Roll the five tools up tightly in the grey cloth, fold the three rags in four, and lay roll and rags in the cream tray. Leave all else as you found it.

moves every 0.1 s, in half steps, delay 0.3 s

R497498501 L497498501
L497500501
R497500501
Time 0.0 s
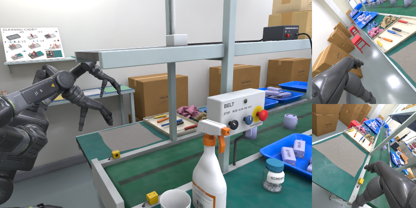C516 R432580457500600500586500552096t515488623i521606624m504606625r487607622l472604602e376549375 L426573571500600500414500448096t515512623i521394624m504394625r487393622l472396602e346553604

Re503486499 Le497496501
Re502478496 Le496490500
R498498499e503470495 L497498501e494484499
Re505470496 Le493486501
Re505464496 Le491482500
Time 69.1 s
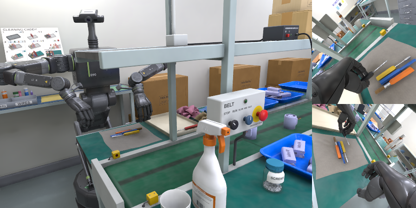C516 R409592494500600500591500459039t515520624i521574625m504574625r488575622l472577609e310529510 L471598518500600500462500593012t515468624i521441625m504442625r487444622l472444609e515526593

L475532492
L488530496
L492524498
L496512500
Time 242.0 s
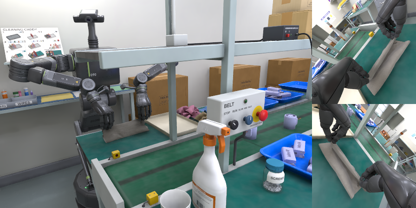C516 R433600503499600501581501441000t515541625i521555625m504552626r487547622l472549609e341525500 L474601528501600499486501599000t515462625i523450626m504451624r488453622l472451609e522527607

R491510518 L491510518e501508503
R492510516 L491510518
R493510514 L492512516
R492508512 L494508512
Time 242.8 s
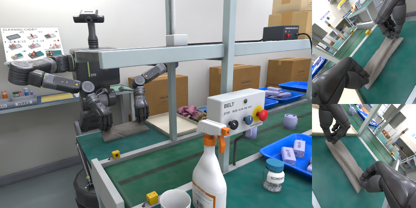C516 R430604509499600501581501441000t515541625i521555625m504552626r487547622l472549609e339528500 L471605533501600499486501599000t515462625i523450626m504451624r488453622l472451609e522530608

hold
hold
R499498502
R497500505 L497500505
R495502509 L496502507
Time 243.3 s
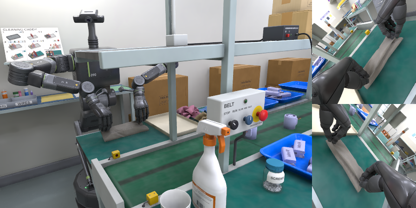C516 R430605509499600501581501441000t515541625i521555625m504552626r487547622l472549609e339528500 L470605533501600499486501599000t515462625i523450626m504451624r488453622l472451609e522530608

R495504511 L495504511
R495504511 L495504511
R492506512e500500500 L495504511
R492506512 L495504511
R494506512 L495506511
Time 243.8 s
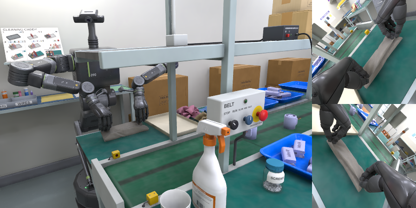C516 R429605510499600501581501441000t515541625i521555625m504552626r487547622l472549609e339529500 L470606535500600499486501599000t515462625i523450626m504451624r488453622l472451609e522531609

R494506512 L494506512
R492504512 L493506510
R493504510 L493504510
R495502509 L494502508
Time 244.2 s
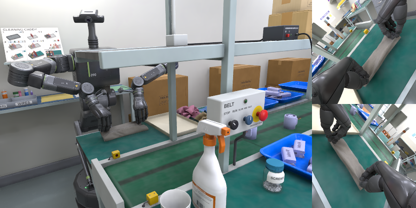C516 R428607512499600501581501441000t515541625i521555625m504552626r487547622l472549609e339530501 L469607536501600499486501599000t515462625i523450626m504451624r488453622l472451609e523532609

L497500505
hold
R499498502
hold
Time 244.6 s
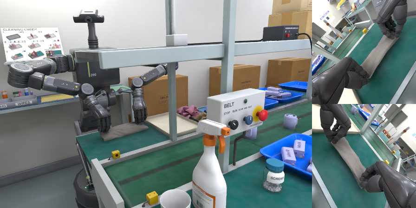C516 R427608514499600501581501441000t515541625i521555625m504552626r487547622l472549609e338531501 L468608538501600499486501599000t515462625i523450626m504451624r488453622l472451609e523533610

hold
R498500504 L498500504
R497502505 L497502505
R496504507 L495504509
R495504509 L495504511
R495504511 L495504511
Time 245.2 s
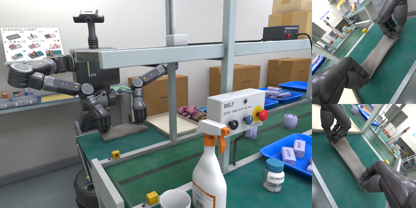C516 R427608514499600501581501441000t515541625i521555625m504552626r487547622l472549609e338531501 L468609538501600499486501599000t515462625i523450626m504451624r488453622l472451609e522533610

R493506510 L495504509
R493506510 L494506508
R495506509 L494508508
R495508509 L494508508
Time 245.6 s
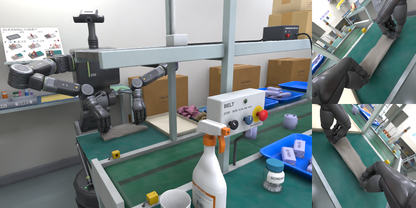C516 R426609516499600501581501441000t515541625i521555625m504552626r487547622l472549609e338532501 L467610540500600499486501599000t515462625i523450626m504451624r488453622l472451609e523535610

R495508509 L495508509
R496506507 L496506507e500500500
R497504505 L497504505e499498497
hold
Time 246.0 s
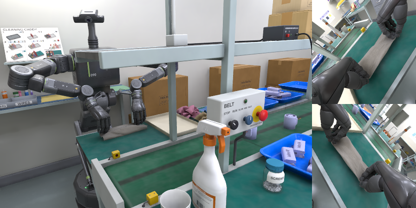C516 R425611517499600501581501441000t515541625i521555625m504552626r487547622l472549609e337534501 L466612541501600499486501599000t515462625i523450626m504451624r488453622l472451609e522536610

hold
hold
hold
R499496502501500503500t500500499i500501500m500501499r500503500l500502500 L499498502502500501500t501481493i498508497m500501499r499498500l500498500
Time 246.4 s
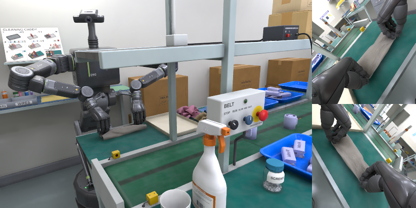C516 R425612518499600501581501441000t515541625i521555625m504552626r487547622l472549609e337535501 L465613542500600499486501599000t515462625i523450626m504452624r488453622l472451609e522536610

R499496502503500504500t500493500i500507501m500508500r500508500l499510501 L498496504504500502500t500495497i499497500m500491501r499489501l499491501
R497494501504500506500t500485500i500512500m500515500r499518500l499517501 L498494504508500502500t500509499i499485501m500488500r500483501l499481501
R497494501505500507500t500484500i500513500r500519500l500518500 L498494504511500501500t500514500i500482501m500483501r500482500l499481500
R497494501507500508500m500510500l501511499 L498494504513500502500t501516500i499482499m500486500r501489499l501487499
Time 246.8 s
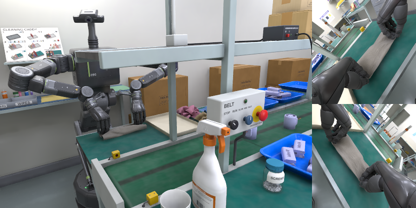C516 R424612518498600501581502441000t515541625i521555625m504553625r487549622l472550609e338534501 L465613542500600500486500599000t515462625i522450626m504451624r487452621l472450609e522536610

R497494501507500508500r501507500l501507499 L500494504513500502500t500508500i499491499m500491501r500493499l501494499
R497492501506500510500 L498494504513500502500
R496492503506500510500e515478497 L498494504513500502500l501499500
R496494503506500510500 L498492504513500502500
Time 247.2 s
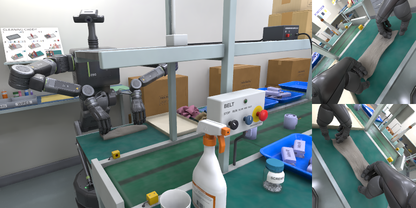C516 R424612518493600505581509442028t515525625i521569625m504568625r487568622l472569609e339532501 L465612543499600507486493599027t515475625i521431626m504433625r488433621l472430609e522533608

R496494503507500508500 L501494503511500501500
R497494501505500507500 L498496504509500500500
R499494502504500506500 L498496504507500499500
L499496502504500500500
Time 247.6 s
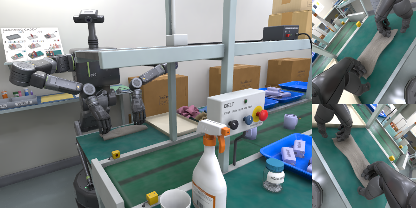C516 R423611518487599510580517442030t515524624i521569626m504569625r488570622l472572609e342528500 L465611544497599516486484598030t515476624i521430626m504431626r487430621l473428609e521530606

hold
hold
hold
R499498497
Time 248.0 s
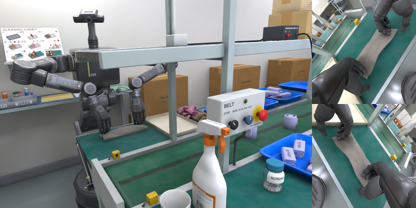C516 R423610518483598512579521443030t515524624i521569626m504569625r488570622l472572609e343527500 L465610544497598520486480597030t515476624i521430626m504431626r487430621l473428609e521529605

R498498495
R497498492 L500498500
R497498489 L499498497
R497498487 L499498497
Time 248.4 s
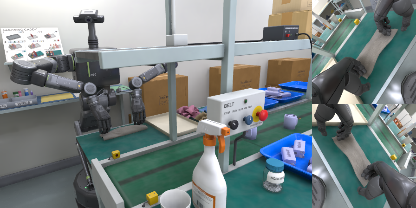C516 R423610518483598512579521443030t515524624i521569626m504569625r488570622l472572609e343527500 L465610544497598520486480597030t515476624i521430626m504431626r487430621l473428609e521529605

R497498487 L499498497
R497498487
R497498487 L501498498
R498502490 L500500500
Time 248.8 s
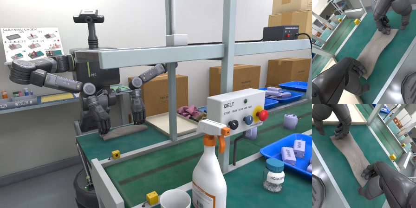C516 R422610516483598512579521443030t515524624i521569626m504569625r488570622l472572609e342527500 L465610543497598520486479597030t515476624i521430626m504431626r487430621l473428609e521529604

R496504494 L500504500
R496508500 L499506502
R495508504 L498506504
R495506509 L496504507
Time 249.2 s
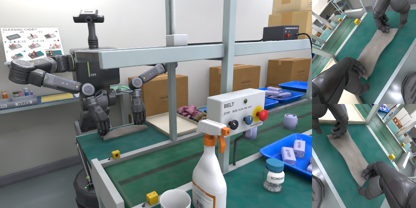C516 R422610513483598512579521443030t515524624i521569626m504569625r488570622l472572609e341527500 L465611543497598520486480597030t515476624i521430626m504431626r487430621l473428609e520530604

R495502511 L495504509
R494500512 L495504511e499496497
R493498514 L495504511m500498500e499496497
R493498514 L495502511
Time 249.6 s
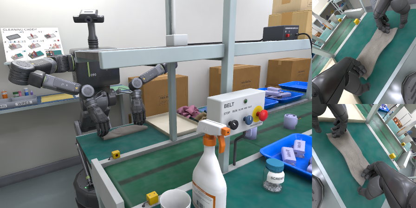C516 R421612514483598512579521443030t515524624i521569626m504569625r488570622l472572609e340528500 L465612543497598520486480597030t515476624i521430626m504432625r487430621l473428609e520531604

R493500514 L495502511
R494500512 L496502512m499498501
R493498514 L496502512
R493498514 L496500512
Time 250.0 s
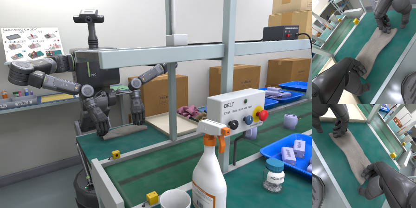C516 R420612516483598512579521443030t515524624i521569626m504569625r488570622l472572609e339528500 L464612545497598520486480597030t515476624i521430626m504431625r487430621l473428609e520530604

R491498513 L494498512m500499500
R492498512 L494498512i501501500
R493498514 L494498512
R493498514e500496500 L494500512m501500500
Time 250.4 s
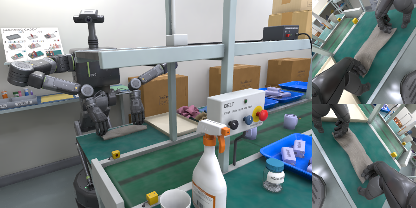C516 R419612519483598512579521443030t515524624i521569626m504569625r488570622l472572609e339529500 L463613547497598520486480597031t515476624i521430626m503430626r487430621l473428609e521531605

R493498514 L491500513m501501500
R494498512 L494500512
R493500514 L494500512m500501500
R493500510 L495498511m500501500
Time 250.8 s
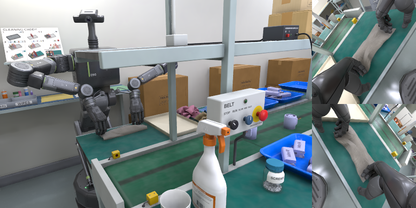C516 R417612521483598512579521443030t515524624i521569626m504569625r488570622l472572609e338529501 L462613549497598520486480597031t515476624i521431626m504429625r487430621l473428609e521531605

R494500508 L495498509
L497498505
hold
hold
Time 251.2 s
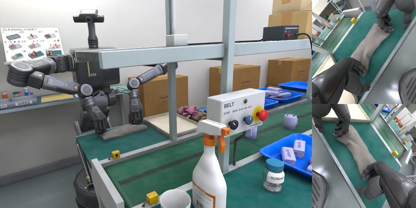C516 R416612523483598512579521443030t515524624i521569626m504569625r488570622l472572609e337529501 L461613551497598520486480597030t515476624i522431626m504431625r487430621l473428609e521532606

hold
hold
hold
hold
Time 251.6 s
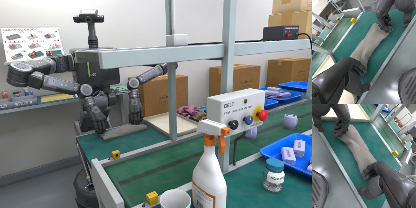C516 R416613523483598512579521443030t515524624i521569626m504569625r488570622l472572609e337529501 L460613551497598520486479597030t515476624i522431626m504431625r487430621l473428609e521532606

hold
R499492502 L497494501
R498486504 L496488500
R496478503 L495478497
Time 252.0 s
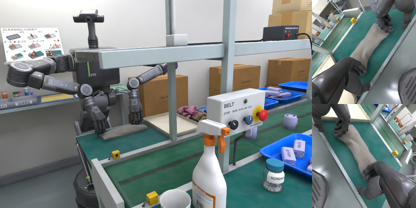C516 R416613523483598512579521443030t515524624i521569626m504569625r488570622l472572609e337529501 L460613551497598520486480597030t515476624i522431626m504431625r487430621l473428609e521532606

R496476500 L495474497
R496476494499500497500 L493474492496498498500
R497480489497500496500 L492480489494496499500
R497484485495500493500 L493486483487492498500
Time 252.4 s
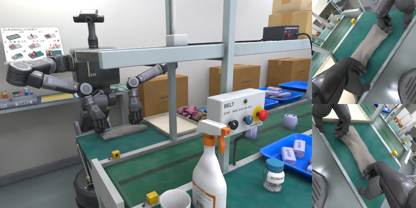C516 R415610524483598512579521443030t515524624i521569626m504569625r488570622l472572609e336528501 L460610551497598520486480597030t515476624i522431626m504431625r487430621l473428609e521530605

R497488480493500492500 L495490479486490497500
R497490476494500490500 L494492477484490496500
R497492476494500490500 L492494476484488496500e489510481
R497492476493500492500 L492496476482488495500e491514482
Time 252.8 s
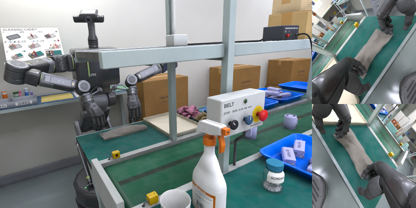C516 R415607521487599510580517442030t515524624i521569626m504569625r488570622l472572609e332527502 L459607548498599515482485597030t515476624i522431626m504431625r487430621l473428609e520531604

R497492476493500492500 L494494477482488495500e489514481
R498492474493500492500 L495496479484490496500
R499492475494500490500 L494498481484490496500
R499494475494500490500e483498507 L495506484484490496500
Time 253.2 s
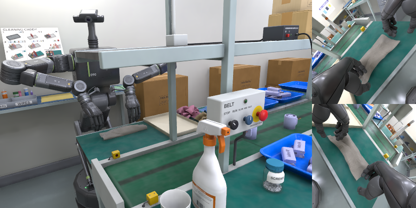C516 R414605516493600505581509442030t515524624i521569626m504569625r488570622l472572609e327527503 L457606542500600503474497597030t515476624i522431626m504431625r487430621l473428609e518533600

R498498477493500492500 L497510485487492495500
R499498475493500492500 L498516490488492496500
R501498476495500493500 L499516493490494497500
R501498480 L499516497492496498500
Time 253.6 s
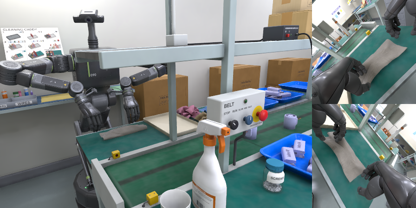C516 R415604510499600501581501442030t515524624i521569626m504569625r488570622l472572609e323527504 L456606537503600492468508594030t515476624i522431626m504431625r487430621l473428609e516537597

R501498489 L501512498496498498500
R500498496 L499508502
hold
hold
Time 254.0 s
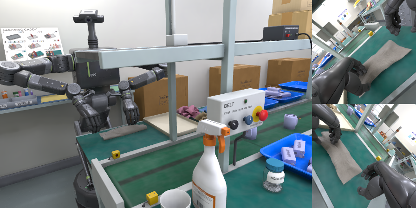C516 R415604505503600498581497442030t515524624i521569626m504569625r488570622l472572609e321527505 L456610535505599487464514592030t515476624i522431626m504431625r487430621l473428609e514542596

hold
hold
Lm499499500
hold
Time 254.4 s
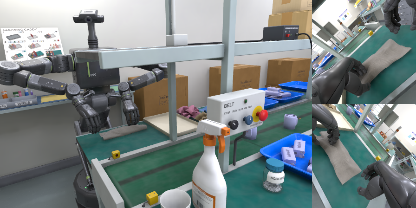C516 R415604505503600498581497442030t515524624i521569626m504569625r488570622l472572609e321527505 L456611535505599487464514592030t515476624i522431626m504431625r487430621l473428609e514542596

L501498503502500501500
L498498504504500502500
L496498507507500504500
L495498511512500504500
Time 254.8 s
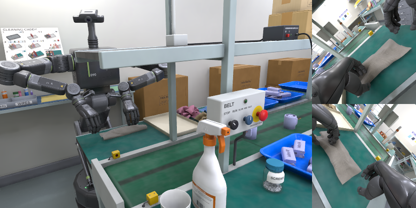C516 R415604505503600498581497442030t515524624i521569626m504569625r488570622l472572609e321527505 L456611535505599487464514592030t515476624i522431626m504431625r487430621l473428609e514542596

L495498511513500505500m501500500
L495500511513500505500e499486493
L494500512513500505500
L494500512513500505500
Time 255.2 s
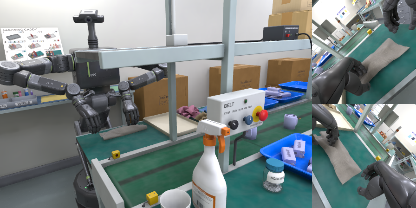C516 R415604505503600498581497442030t515524624i521569626m504569625r488570622l472572609e321527505 L455611537503600493464508593030t515476624i522431626m503430625r487430621l473428609e514541596

L492502512512500506500
L492502512512500506500
L492502512512500504500
L494502512510500503500
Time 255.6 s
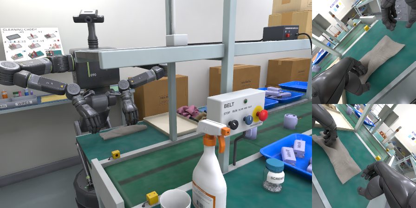C516 R415604505503600498581497442030t515524624i521569626m504569625r488570622l472572609e321527505 L454611539500600502464498593030t515476624i522431626m504430625r487430621l473428609e514539595

L494502512510500503500
L494502512509500505500
L492500512507500504500
L494502512507500504500
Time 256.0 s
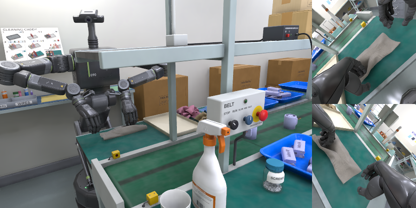C516 R415604505503600498581497442030t515524624i521569626m504569625r488570622l472572609e321527505 L452612541497599510464489593030t515476624i522431626m504430625r487430621l473428609e513539594

L493500514507500504500
L493500514
L493498514504500500500
L493498514
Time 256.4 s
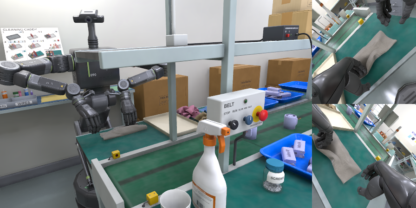C516 R415604505503600498581497442030t515524624i521569626m504569625r488570622l472572609e321527505 L451613544494599516465483592030t515476624i522431626m504430625r487430621l473428609e513539594

L494498512504500502500
L495500511e499494497
Le499494497
L498498504
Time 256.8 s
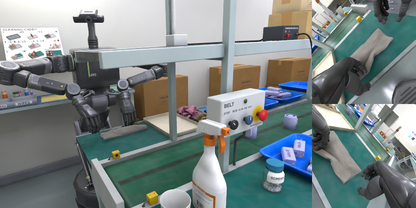C516 R415604505503600498581497442030t515524624i521569626m504569625r488570622l472572609e321527505 L449613546494598518465481591030t515476624i522431626m504430625r487430621l473428609e513539593

Li499500499
hold
hold
hold
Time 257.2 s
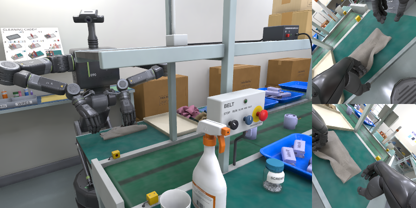C516 R415604505503600498581497442030t515524624i521569626m504569625r488570622l472572609e321527505 L449613547493598519465480591030t515476624i521431626m504430625r487430621l473428609e513538593

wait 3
R497498496 L501498503
R496498491498498499500 L499498506
R492496485498496499500 L496498507
R489496481499494497500 L495500509
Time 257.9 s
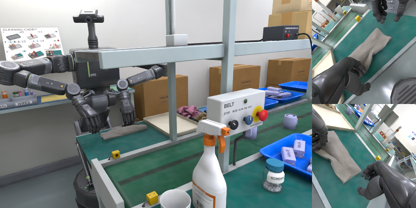C516 R415604505503600498581497442030t515524624i521569626m504569625r488570622l472572609e321527505 L448613547493598519465479591030t515476624i521431625m504430625r487430621l473428609e513538593

R487496478499494497500 L493500510
R486498475497494496500 L492498512
R488498476496494498500 L493498510
R489498478498494499500 L494498508
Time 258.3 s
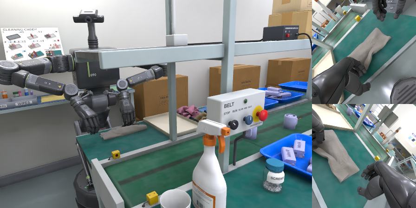C516 R413604501504600498583495444030t515524624i521569626m504569625r488570622l472572609e318526506 L448613548493598519465479591030t515476624i521431625m504430625r487430621l473428609e513539593

R488498476499492497500 L494494508
R487500473499492497500 L493490505
R486500470499492497500e491484504 L492486503498500499500
R486500470499492497500 L491484500496498498500
